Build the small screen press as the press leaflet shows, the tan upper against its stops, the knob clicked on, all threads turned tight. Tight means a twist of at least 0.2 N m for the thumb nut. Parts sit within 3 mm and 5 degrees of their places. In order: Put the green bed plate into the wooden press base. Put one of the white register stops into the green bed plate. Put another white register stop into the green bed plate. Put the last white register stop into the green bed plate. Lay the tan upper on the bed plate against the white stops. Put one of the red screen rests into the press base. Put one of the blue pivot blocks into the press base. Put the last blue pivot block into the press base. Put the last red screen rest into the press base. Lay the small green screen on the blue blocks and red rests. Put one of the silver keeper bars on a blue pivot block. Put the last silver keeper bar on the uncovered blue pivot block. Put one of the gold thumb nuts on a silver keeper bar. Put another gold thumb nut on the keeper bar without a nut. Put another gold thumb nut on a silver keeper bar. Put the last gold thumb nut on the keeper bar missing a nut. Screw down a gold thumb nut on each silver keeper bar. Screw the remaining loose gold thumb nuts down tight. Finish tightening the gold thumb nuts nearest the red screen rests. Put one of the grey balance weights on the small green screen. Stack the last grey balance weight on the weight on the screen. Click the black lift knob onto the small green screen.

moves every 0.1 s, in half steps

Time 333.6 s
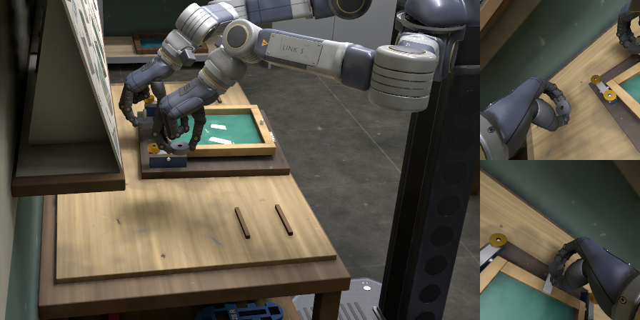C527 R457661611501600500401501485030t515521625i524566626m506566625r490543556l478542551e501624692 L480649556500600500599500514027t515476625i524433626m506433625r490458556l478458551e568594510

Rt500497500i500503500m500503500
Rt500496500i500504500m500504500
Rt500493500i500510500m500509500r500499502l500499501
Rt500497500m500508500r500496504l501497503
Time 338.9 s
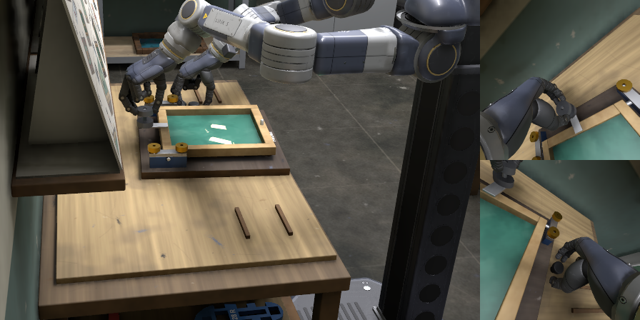C527 R482672660500600499400500506040t515519625i523574626m506574625r490540566l479539559e529638733 L457655611499600501599500515027t515476625i524434626m506434625r490457556l478458551e527599548

L502522499
L502516499
hold
hold
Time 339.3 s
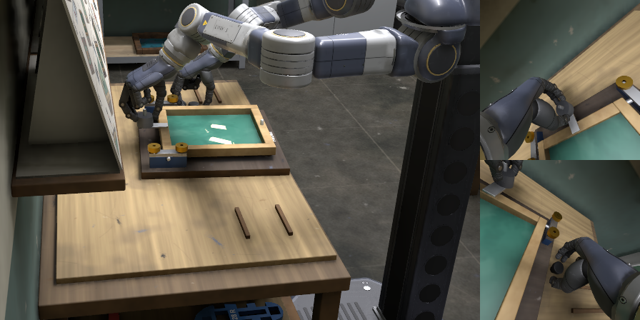C527 R482672660500600499400500506040t515519625i523574626m506574625r490540566l479539559e529638733 L457658611499600501599500515027t515476625i524434626m506434625r490457556l478458551e527601548

hold
Rt500506500i500494500m500495500 Lt500493499i500504499m500503499
L502500499t500499500i500501500m500501500
Ri500494500m500495500 Lt500501500i500498500m500498500
Rt500505500i500494500m500495500 Lt500502500i500497500m500497500
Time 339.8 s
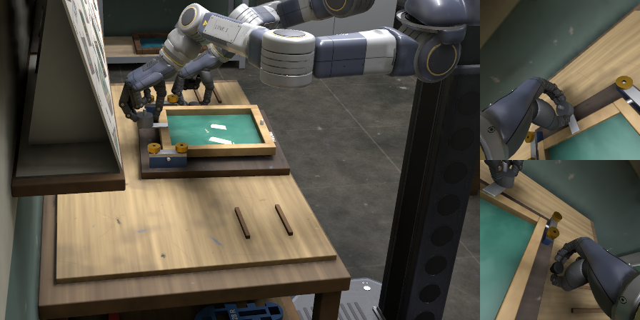C527 R482672660500600499400500506029t515524625i523568626m506569625r490540566l479539559e529638733 L457658611499600501599501515030t515478625i524433626m506433625r490457556l478458551e527601548

Rt500505500i500494500m500495500 Lt500503500i500496500m500496500
Rt500505500i500494500m500495500 Lt500507499i500492500m500492500r500501502l500501501
Rt500500499i500499499m500495500 Li499492500m500492500r500503503l501502505
Rt500503499i500497499m500499500 Lt500504499r500502506l500501503
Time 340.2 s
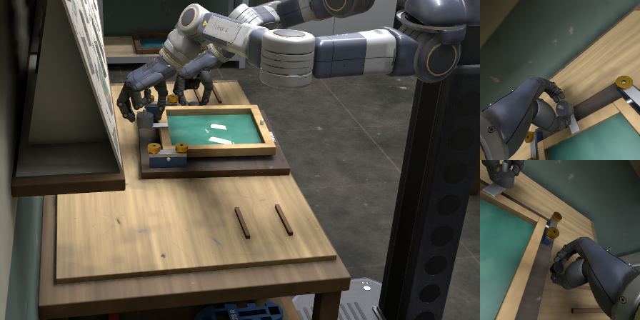C527 R482672660500600499400500506022t515526625i524564626m506564626r490540566l479539559e529638733 L457659611499600501599500515044t515484625i524425626m506425625r490459557l478459552e527601548

Rt501509498i499495499m500499499r500500499l500500499 Lt500501500r500501504l501501506
Rt501513497i499494499m500498498r500500497l500500497 Lt500499500
R504488499t501510498i499495499l501500497 Lr500500502l501501504
R503468497r500500497 Lr500500502
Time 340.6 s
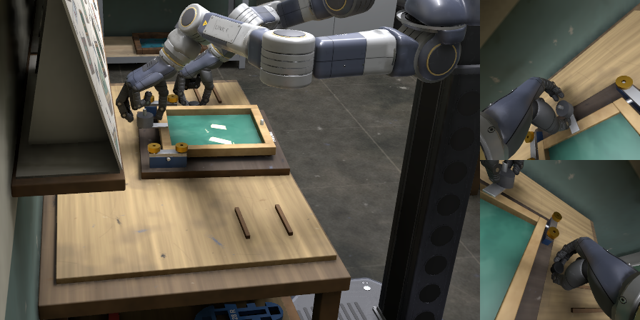C527 R482671660500600499400500506021t515528624i524563626m506565625r490540563l479539557e529638733 L457659611499600501599500515046t515484624i523423626m506423625r490460562l479460558e527601548

R509442489500498500500m500496499r500500497l501501497 Lr500500502
R524420476500496500500i499494498e455462480 Lr500500502
R545420456502494499500t501510498r500500497l500500498e437450464 L503486497r500500502e503488503
R570440432502490499500t502511497r500501497l500500498e426422453 L503466497r500500502e504478501
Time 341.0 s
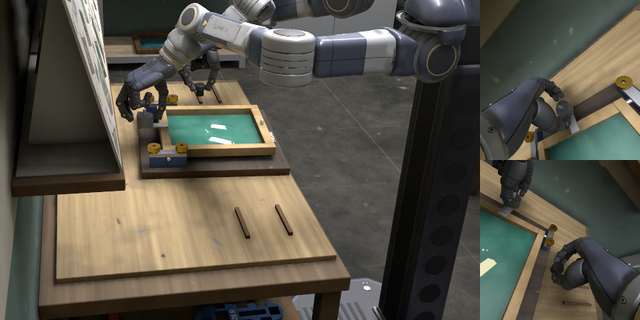C527 R487656655500600500400500504021t515528624i524563626m507564625r490540560l479540554e520630728 L457658611499600501599500515046t515484624i523423626m506423625r490460565l479461559e527600548

R586462415500486500500t502512497i499493498m499495498e420394438 L511456480e509474481
R592484409500486500500r500501498l500501498e424386416 L525460451
R594496408499486498500e433388392 L539470418
R591502411499488498500r499501498l500501499e450390379 L550484394498500501500
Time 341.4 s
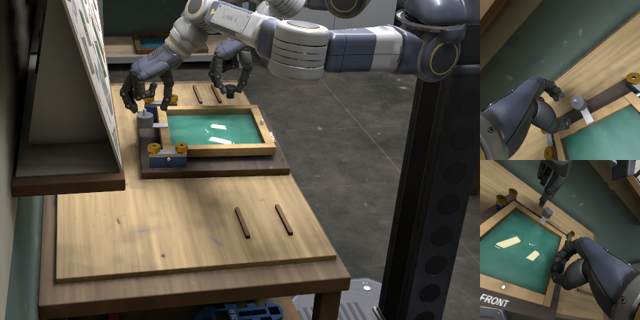C527 R506651636500600500400500493020t515528624i524563626m506564625r491541557l479540552e503606710 L462650601499600501599501515046t515484624i523423626m506423625r490460566l479461559e533595538

R578506423499490498500e472404381 L554496386498500499500
R564512440500490500500e487432398 L554498391
R546514458500492500500r500501499l500501499e495464424 L547498405
R528514475499496498500e499486454 L538500422
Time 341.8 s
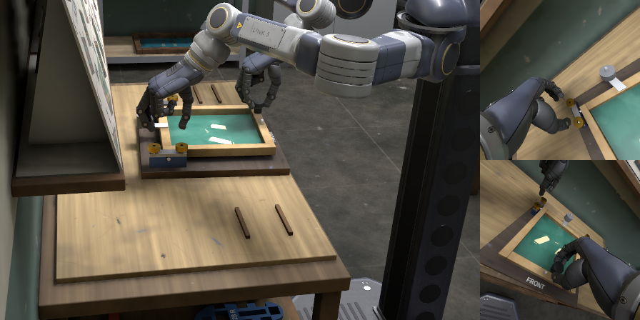C527 R520654622499600500401499486020t515528624i524563626m506564625r490542556l478541551e500591686 L473649577499600500599501515046t515484624i523423626m506423625r490460566l479461559e550594520

R516510489499498498500e498496480 L528498444
Re500498494 L519498465
L510500483
L505500494
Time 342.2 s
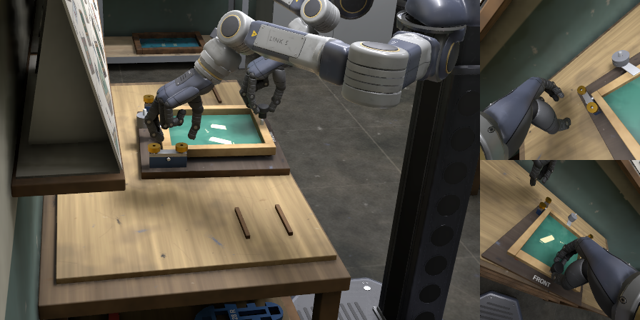C527 R522655621500600500401500486020t515528624i524563626m506564625r490543555l478542550e500590683 L477649568499600500599501515046t515484624i523423626m506423625r490460566l479461559e559594515

hold
hold
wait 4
L501500504
hold
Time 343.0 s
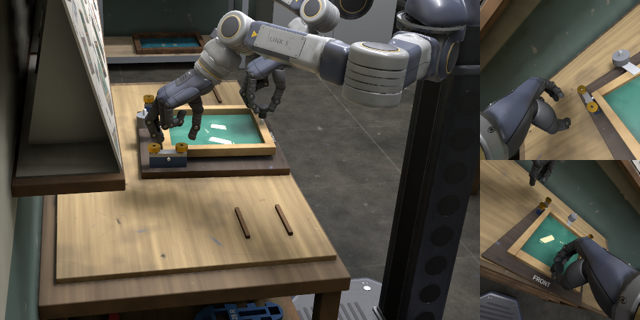C527 R522655621500600500401500485020t515528624i524563626m506564625r490543555l478542550e500590683 L477649568500600500599500515046t515484624i523423626m506423625r490460566l479461559e559594515

hold
L501498502
hold
R501500504t502515496i499491497m500494498r500500501l500500501
R501508504499500496500t503524492i498487496m500490496
R501516504498498494500t503530488i497483494m500487494
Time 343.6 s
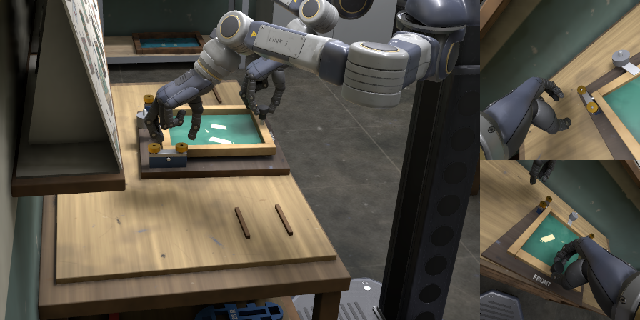C527 R522656621502600499401502485019t515529624i524562626m506564625r490542556l478542551e499590684 L477649568500600500599500515046t515484624i523423626m506423625r490460566l479461559e558594515

R501518502t503530488m500487494
R501516502t504530488i497483494m500486494
Rr500501499
Rt504530488
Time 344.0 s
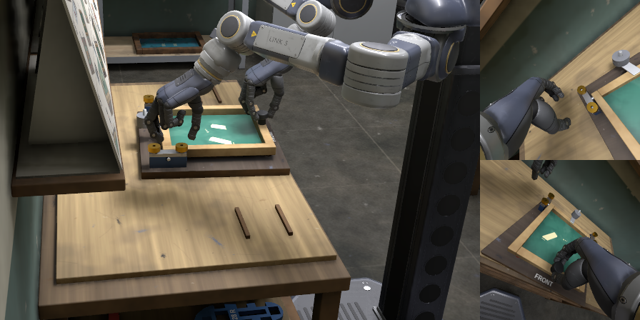C527 R522659621503600499401503485019t515529624i524562626m507564625r490543556l478542551e499593685 L477649568500600500599500515046t515484624i523423626m506423625r490460566l479461559e558594515

hold
hold
R502504501t504531487i497482493
R502510501
R501512502
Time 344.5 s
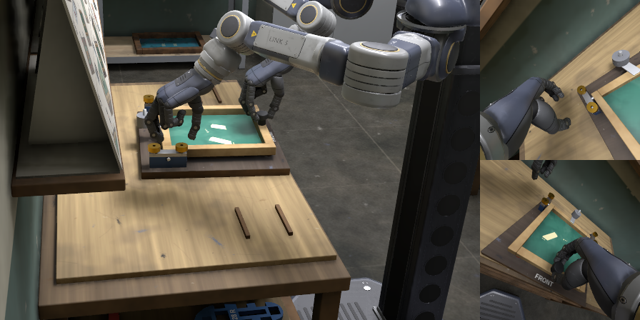C527 R522660621502600499401502485019t515529624i524562626m507564625r490543556l478542551e499593685 L477649568500600500599500515046t515484624i523423626m506423625r490460566l479461559e558594515

R501516502
R501520502
R501522504
R501522504
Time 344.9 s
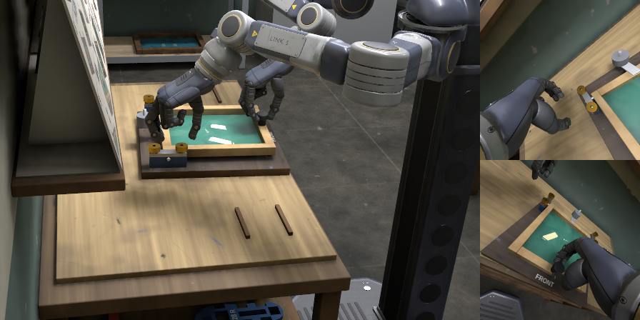C527 R522660621502600498401502485019t514528624i524561625m507563624r490543556l478542551e499594685 L477649568499600500599501515046t515484624i523423626m506423625r490460566l479461559e558594515

R501524504
hold
R503522503
R503516503
R503510503e499498498
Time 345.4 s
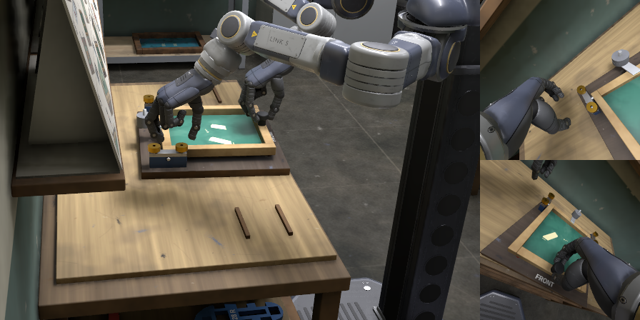C527 R522660621502600498401502485019t514528624i524561625m507562623r490543556l478542551e499594685 L477649568500600500599500515046t515484624i523423626m506423625r490460566l479461559e558595515

R503504503e500494500
R503500503
R503496503
R503492503
